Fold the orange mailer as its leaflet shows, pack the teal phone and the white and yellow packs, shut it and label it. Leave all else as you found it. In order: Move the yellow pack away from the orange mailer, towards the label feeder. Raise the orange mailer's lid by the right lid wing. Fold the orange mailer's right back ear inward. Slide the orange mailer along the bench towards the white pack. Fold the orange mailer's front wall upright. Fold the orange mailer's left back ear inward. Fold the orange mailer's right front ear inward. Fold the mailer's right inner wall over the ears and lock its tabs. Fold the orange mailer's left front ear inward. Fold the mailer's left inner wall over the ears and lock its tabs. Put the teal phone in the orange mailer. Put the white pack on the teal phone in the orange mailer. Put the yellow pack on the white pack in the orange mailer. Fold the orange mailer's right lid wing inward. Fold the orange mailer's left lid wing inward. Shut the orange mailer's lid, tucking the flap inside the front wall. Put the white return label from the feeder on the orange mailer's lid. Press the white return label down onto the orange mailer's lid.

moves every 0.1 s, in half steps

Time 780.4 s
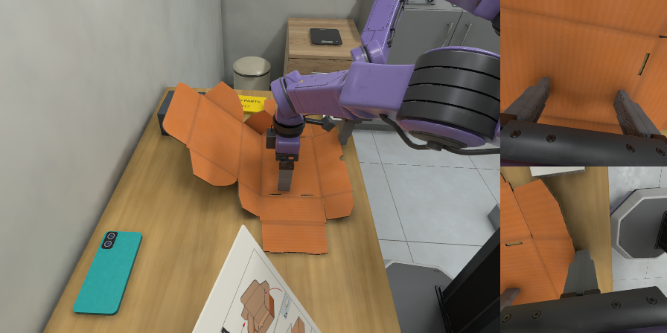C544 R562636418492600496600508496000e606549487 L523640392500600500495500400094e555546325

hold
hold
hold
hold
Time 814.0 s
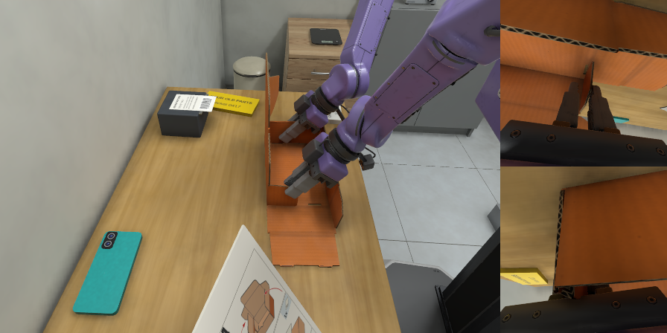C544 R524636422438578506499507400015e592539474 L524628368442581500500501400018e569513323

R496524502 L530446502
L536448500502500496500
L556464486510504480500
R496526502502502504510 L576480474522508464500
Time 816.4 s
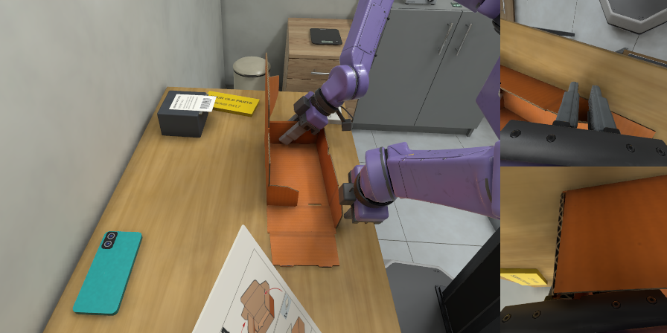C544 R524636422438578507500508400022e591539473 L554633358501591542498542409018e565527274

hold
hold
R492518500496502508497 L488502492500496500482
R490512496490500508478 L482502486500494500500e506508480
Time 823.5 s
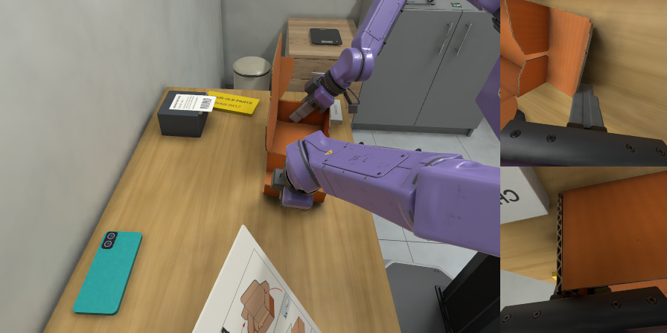C544 R533636445439578511485502401013e611541488 L521631366491587548489547413000e559538276

R498512500 L494546514
R496510498 L498548512498500502500
L500546512
L496528514
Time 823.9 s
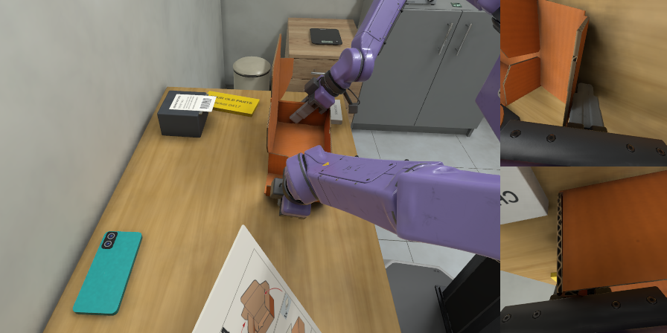C544 R533636445439579510486501401013e611541488 L521638367490587548488547413000e557541279

R498510504 L498502508
L500492506
R496510504 L498486504
L498482506
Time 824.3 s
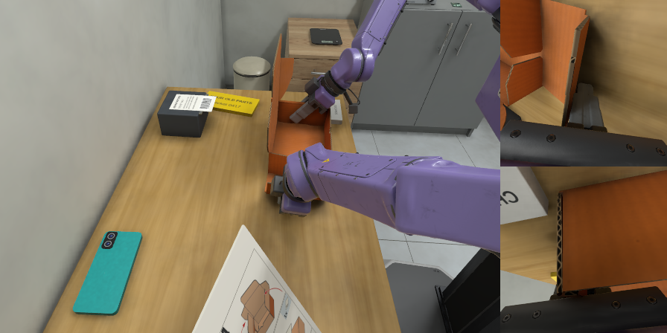C544 R533636445439578510486501401013e611541489 L521637368489587548488547413000e557540281

L500472512496498500500e504480504
R498510504 L502462518492498502500
L500454528488498506500
L500452534486498508500
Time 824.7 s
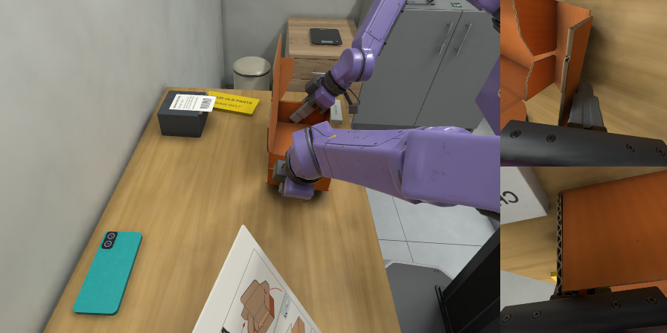C544 R533636445438578510486502401013e611541489 L522630371487589544488542410000e557535283

L502454544484496510500
L506458548484496512500
L506466548486496514500e516444578
L504476544486496516520e518450578
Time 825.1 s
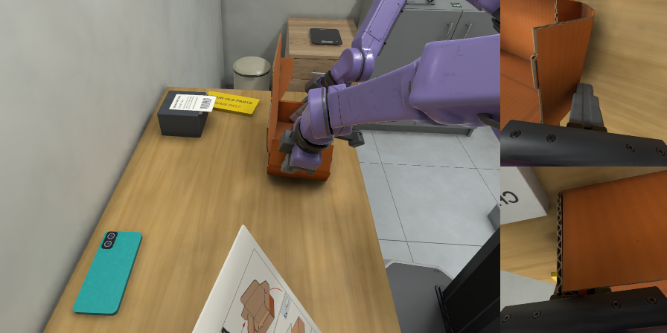C544 R533636445438578510486501401013e611541488 L523623379479591535487533406000e559523296

L504486542488494518500e524454582
L504492544490494522540e530454590
L504498546496494522526
L504498546500494520500
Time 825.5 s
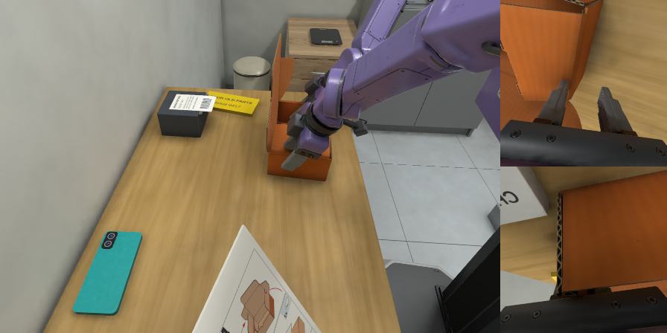C544 R533636445439578510486502401013e611541489 L524621386465589529487526404045e564515311

L504502536502496514500
hold
L500504506
hold
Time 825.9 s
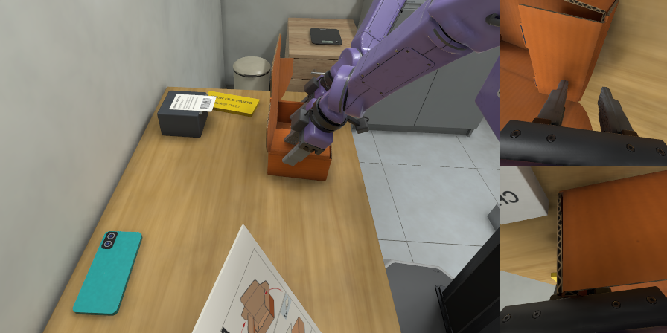C544 R533636445439579510486501401013e611541488 L524621389461587529488526404046e568512319

hold
L500512526500502502511
L500520546500502506510
L500532546500500510500e508518564
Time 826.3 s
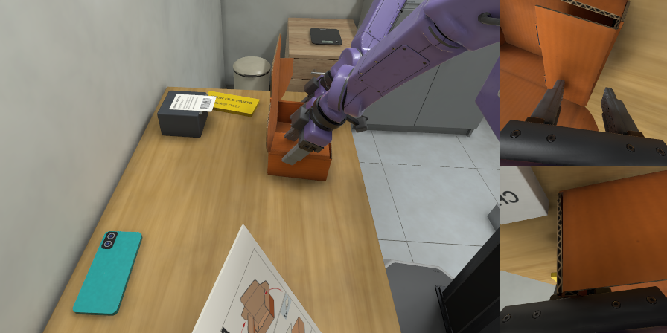C544 R533636445439578510486501401013e611541488 L525622394459586529486526404055e569513323

L500540524500498514500e502522546
L498542504498496516500e494524528
L500538496494496518495e488530520
L500532496490496520500e486532518
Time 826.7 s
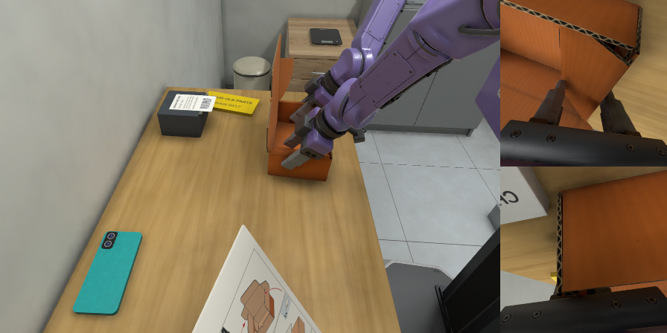C544 R533636445439578510486501401013e611541488 L525629395450582527486523404051e568518330

L500530496484496522493e488534520
L498524492480496522500e490532522
L498520492478498520490e492532522
L492514492476498514500e494524516
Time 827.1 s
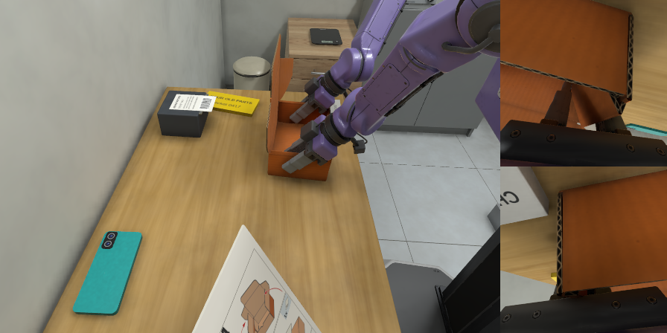C544 R533636445439578510486501401013e611541488 L525633393438577516486509401035e567523334

L490512494478500508490e494524512
L490508490480500504500e492518504
L492508490484500502490e490516498
L492506486484498502490e490514496
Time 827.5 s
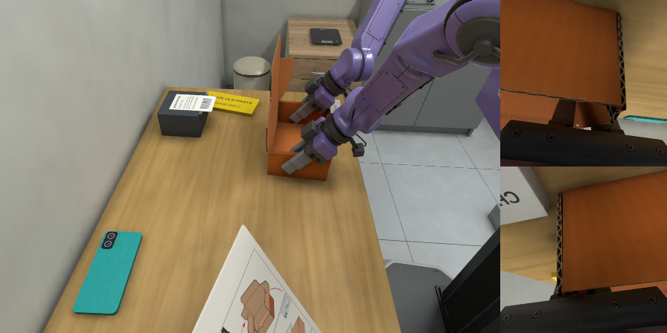C544 R533636445439578510486502401013e611541488 L524634392436577508485498401024e565526335

L492504488484498502490e492514498
L492502490488498502490e492512496
L492502494492498502490e492512494
R496510502 L492502494494498500490
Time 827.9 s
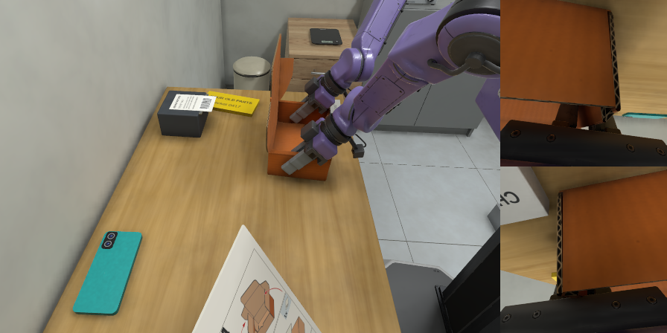C544 R533636445439578510486501401013e611541488 L524634391436577505485493401019e563529333

L494502494496498500491
L494502496496498500491
L494502496496498502491
hold
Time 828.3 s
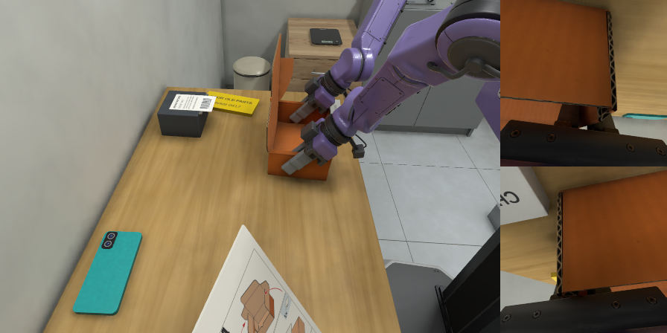C544 R533636445439578510486501401013e611541488 L524634391436577505484494401016e563529332

hold
hold
hold
hold
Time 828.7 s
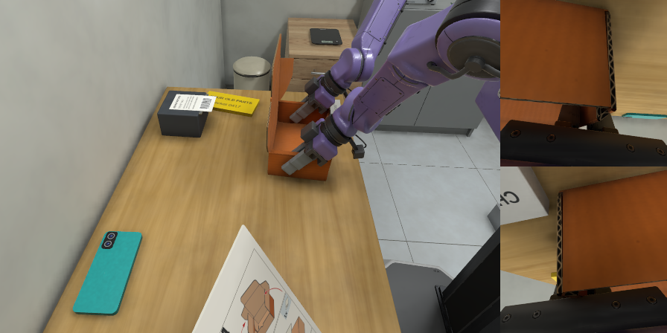C544 R533636445439578510486501401013e611541488 L524634391436577505485493401015e563529332

hold
L494502500
hold
hold
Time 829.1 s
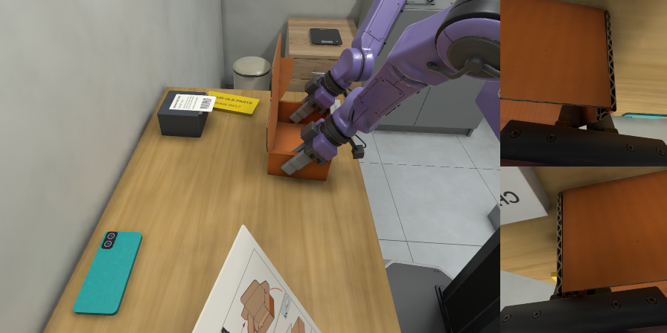C544 R533636445439578510486501401013e611541488 L524634390436577505485493401015e563529332

hold
hold
hold
hold
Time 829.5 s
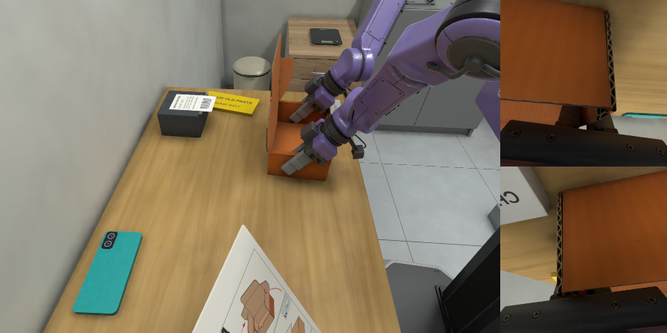C544 R533636445439578510486502401013e611541488 L524634390436577504485493401015e563529333

hold
hold
L494500502496498500510
L494500502496498500505
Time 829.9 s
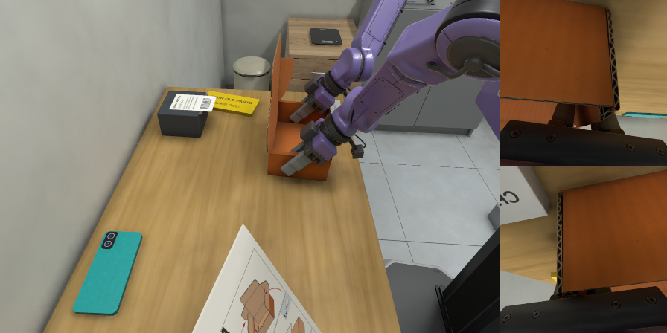C544 R533636445439578510486501401013e611541488 L523634391436577504485492401025e563529333

L496500500
hold
L496500498500500500490
L496500498500500500490
